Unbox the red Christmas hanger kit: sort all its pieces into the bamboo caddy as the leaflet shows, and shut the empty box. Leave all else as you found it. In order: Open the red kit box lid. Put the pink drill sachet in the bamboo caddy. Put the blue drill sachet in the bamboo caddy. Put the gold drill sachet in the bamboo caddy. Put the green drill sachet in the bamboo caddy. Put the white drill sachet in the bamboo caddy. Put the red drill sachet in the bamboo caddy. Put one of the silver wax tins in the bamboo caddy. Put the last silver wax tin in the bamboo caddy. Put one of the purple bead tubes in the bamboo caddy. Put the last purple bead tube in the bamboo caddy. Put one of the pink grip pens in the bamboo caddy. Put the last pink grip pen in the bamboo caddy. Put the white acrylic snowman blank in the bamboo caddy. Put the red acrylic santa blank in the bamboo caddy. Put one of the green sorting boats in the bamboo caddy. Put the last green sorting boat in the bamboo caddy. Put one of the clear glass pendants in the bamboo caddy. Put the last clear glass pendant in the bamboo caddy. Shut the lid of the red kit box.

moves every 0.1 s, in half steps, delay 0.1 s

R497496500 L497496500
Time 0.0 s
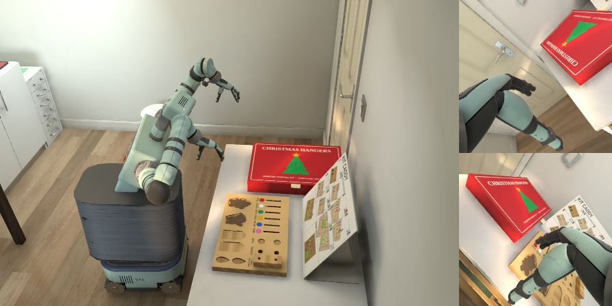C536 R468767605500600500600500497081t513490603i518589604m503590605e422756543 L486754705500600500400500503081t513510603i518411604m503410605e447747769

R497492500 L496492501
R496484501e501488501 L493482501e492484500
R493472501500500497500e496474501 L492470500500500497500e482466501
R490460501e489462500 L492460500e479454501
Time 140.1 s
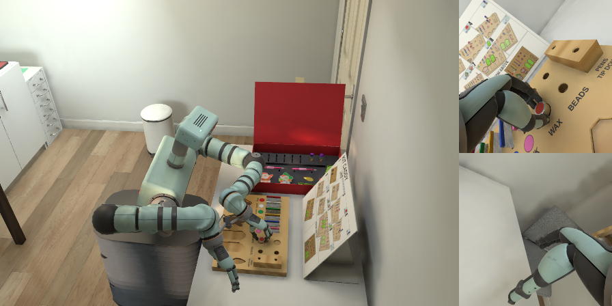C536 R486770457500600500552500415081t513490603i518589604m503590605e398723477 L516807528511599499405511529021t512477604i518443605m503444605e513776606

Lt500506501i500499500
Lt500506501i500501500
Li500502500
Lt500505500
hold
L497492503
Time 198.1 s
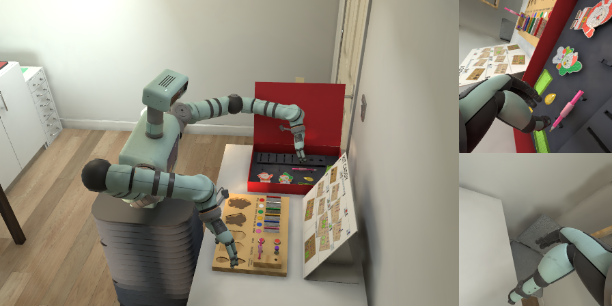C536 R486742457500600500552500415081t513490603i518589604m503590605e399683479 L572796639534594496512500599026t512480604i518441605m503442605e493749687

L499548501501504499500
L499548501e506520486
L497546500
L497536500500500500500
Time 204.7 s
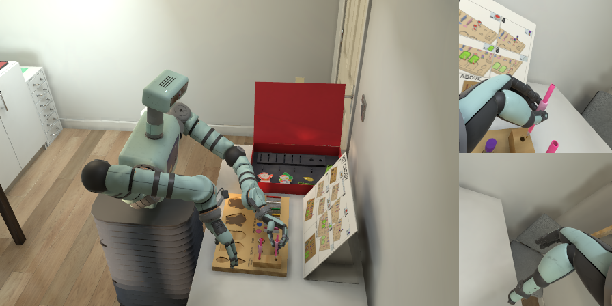C536 R486742457500600500552500415081t513490603i518589604m503590605e399683479 L528784501487536407401500514008t512471604i518450605m503450606e494773616

L499504504
L497508503
L497510503
L499514501
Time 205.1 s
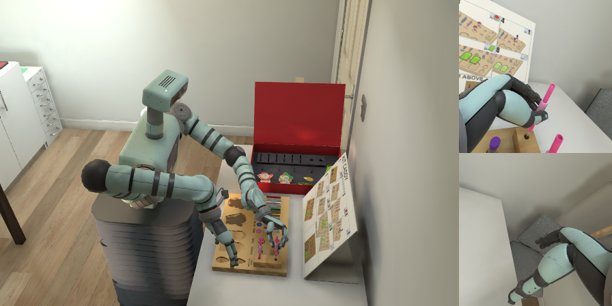C536 R486742457500600500552500415081t513490603i518589604m503590605e399683479 L528786501488539409401502514008t512471604i518450605m503450606e494774617

L499522501
L499528504
L497518503
hold
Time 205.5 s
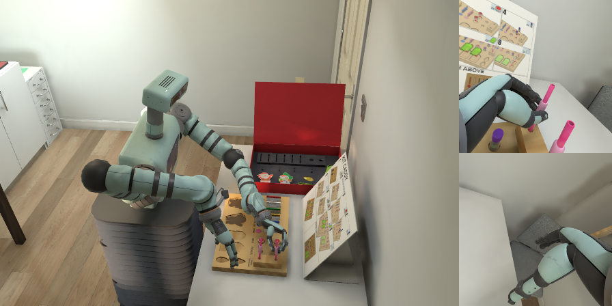C536 R486742457500600500552500415081t513490603i518589604m503590605e399683479 L528791501488539409401502514008t512471604i518450605m503450606e492777616

hold
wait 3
L500496506
hold
hold
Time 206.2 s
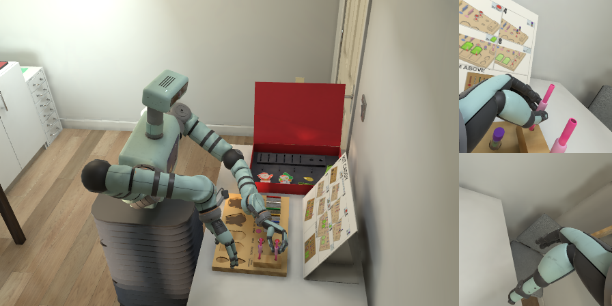C536 R486742457500600500552500415081t513490603i518589604m503590605e399683479 L528792501488539409401502514008t512471604i518450605m503450606e491777616

hold
L497496503t499497499i500502499m500502499
L499496504t501500500i500501500m500501500
L500494506t500501500i500499500m500499500
L498494507t500501500i500498500m500498500
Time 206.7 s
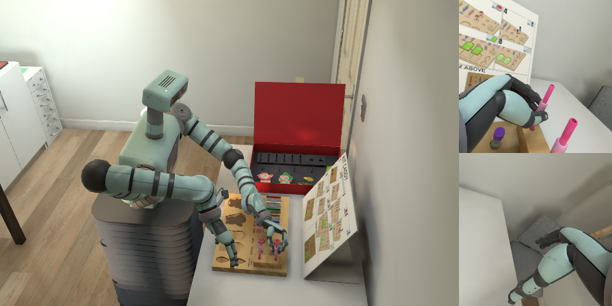C536 R486742457500600500552500415081t513490603i518589604m503590605e399683479 L528792502488539409401502514009t512472604i518450605m503450606e491777617

L498492513t500502500i500497500m500497500
L500488520t500503500i500497500m500497500
L502486528t500503500i500497500m500496500e517492526
L501480533e518488530
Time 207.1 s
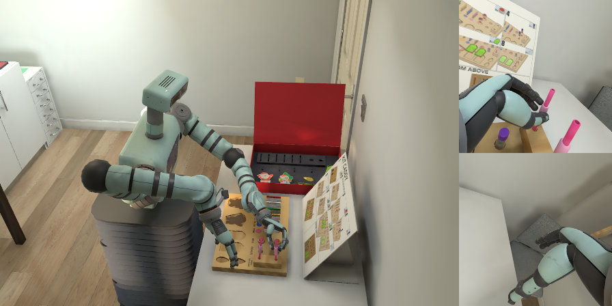C536 R486742457500600500552500415081t513490603i518589604m503590605e399683479 L528791503488539409401502514013t512474605i518448605m503448606e492777619

L500468523m500498499e517486520
L500456508i500499500e514478506
L500442503
L499430501
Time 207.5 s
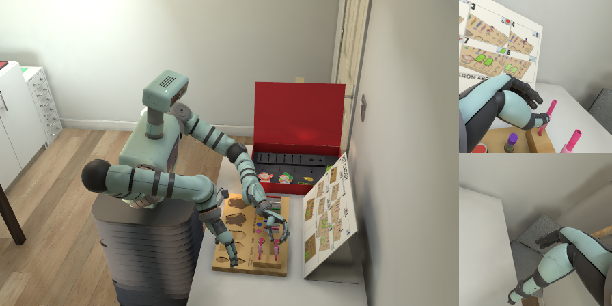C536 R486742457500600500552500415081t513490603i518589604m503590605e399683479 L529785508488539409401502514019t512476604i518445605m503444605e496774624

L497440503
L497454503
L499472501500500500500
Lm501501500
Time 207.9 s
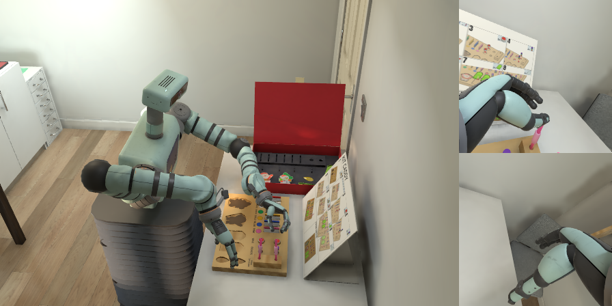C536 R486742457500600500552500415081t513490603i518589604m503590605e399683479 L529772508488539409401502514019t512476604i518445605m503444605e499768624

hold
hold
R497490503 L497490503
R496478504e501480504 L497478503e479512490
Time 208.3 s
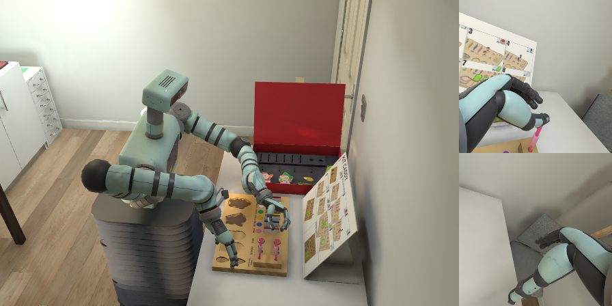C536 R486742457500600500552500415081t513490603i518589604m503590605e399683479 L529771508488539409401502514018t512476604i518445605m504445605e499767624

R494464503e501462504 L497462503e456514481
R493450504500500497500e500454500 L494450503500500497500e451498478
R494444503e501452499 L493444504e455486477
R496448501e506454497 L497450503e461476480
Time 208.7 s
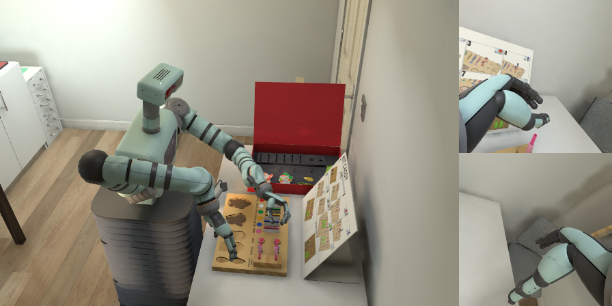C536 R485733457501600500552500415081t513490603i518589604m503590605e398676480 L529762508488539409401503514018t512476604i518445605m504445605e493768621

R499458501e506458494 L501458501e468470484
R501460501e507460496 L501460501e472468485
R503460503e506460497 L500462503e473468487
R499460504e506460497 L499462504e473468487
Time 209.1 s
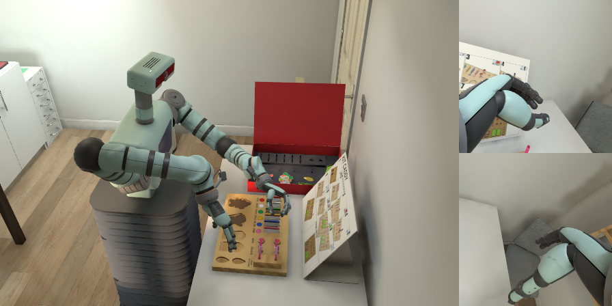C536 R485724457501600500552500415081t513490603i518589604m503590605e398666480 L529753508488539409401503514018t512476604i518445605m504445605e485762617

R497460503e506460497 L497462503e472466483
R499462501500500500500e509460497 L499462501e471466481
R500468503e511460497 L499468501499500501500e469468480
R500482503e511468497 L499484501e469478483
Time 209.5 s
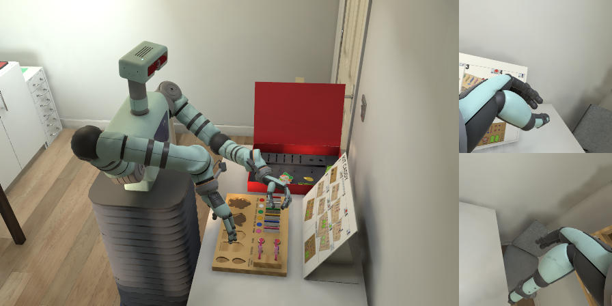C536 R485716457500600500552500415081t513490603i518589604m503590605e399656480 L529745508488539409401503514018t512476604i518445605m504445605e479755614

L500496503e480494486
R500498503500500500500
hold
hold
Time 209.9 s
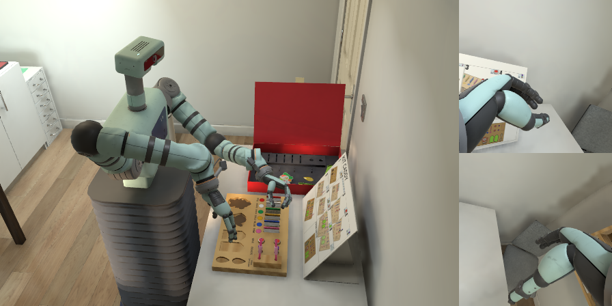C536 R486715457500600501552500415081t513490603i518589604m503590605e400652480 L529744508488539409401502514018t512476604i518445605m504445605e474753612

hold
L498488521506492500500t500505500i500495500m500495500e504502507
L501486541511484500500t500511500i500490500m500489500e508504520
L503498558517478500500t500516500i500485500m500484500e512508533
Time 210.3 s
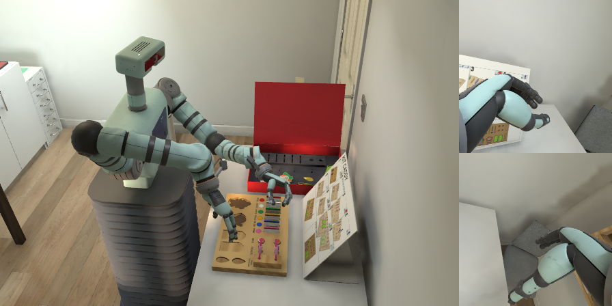C536 R486715457500600501552500415081t513490603i518589604m503590605e400652480 L530743511491542409401502510024t512478605i518442605m504443605e475753612

L507512571520472500500t500518500i500483500m500483500e513510540
L509516575521470502500t500518500i500482500m500482500e515508541
L509518575523470503500t501518499i500485500m500482500e518502541
L509522575523470503500t501514498i500490499m500486500e519498540
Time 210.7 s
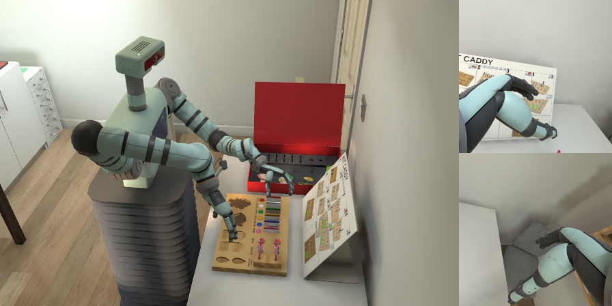C536 R486715457500600500552500415081t513490603i518589604m503590605e400652480 L532747527510555417401501489066t512500605i518421606m504421605e477756621

L507522574523470503500i500493499e516494537
L507522574523470506500e516490534
L509524575521472507500e515490530
L510526574522472509500e504502518
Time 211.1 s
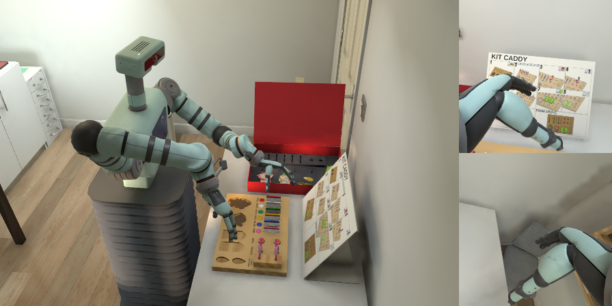C536 R486715457500600501552500415081t513490603i518589604m503590605e400652480 L535753543525568431406501467081t513510603i518411604m504410605e481755630

L511526575521470510500e491512503
L510526574521468510500e484518498
L509528572521470513500e483518494
L512528572520470514500e482518493
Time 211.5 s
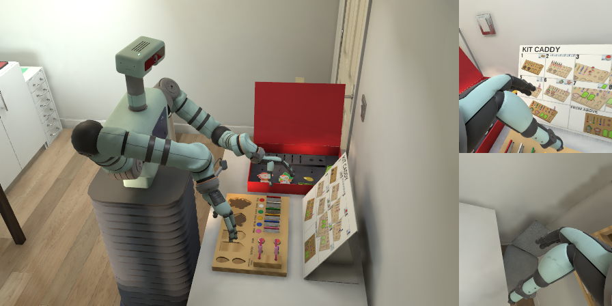C536 R486715457500600500552500415081t513490603i518589604m503590605e400652480 L538760560534579449416502447081t513511603i518411604m504410605e479758633

L511530575518468513500e482516493
L511530575517470514500
L513532574517470517500
L513532574517470517500
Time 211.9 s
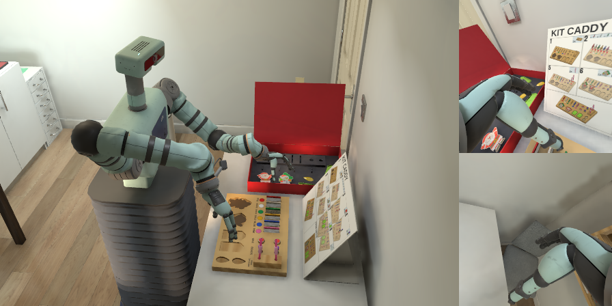C536 R486715457500600500552500415081t513490603i518589604m503590605e400652480 L541767577534588468430501429081t513511603i518411604m504410605e475762632

L513532574517470517500
L511534575514468517500
L510534574512470519500
L513534574511470520500
